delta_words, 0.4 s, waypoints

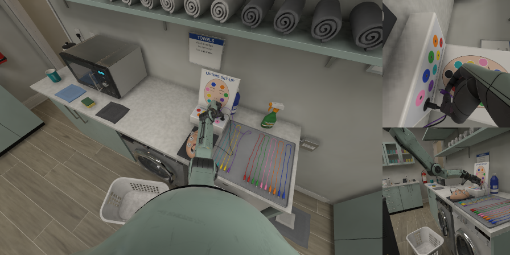R 204 794 742, 75 58 31, -36 -3 93, 0, tips 21 45 128, 24 68 131, 8 54 76, -14 51 68. Base. Camera 911, 0 80 61, 100 0 0

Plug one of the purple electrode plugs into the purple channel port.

R right 2 down 4 tipaway 0t504519489i504481487m500500500r500500500 B500500500
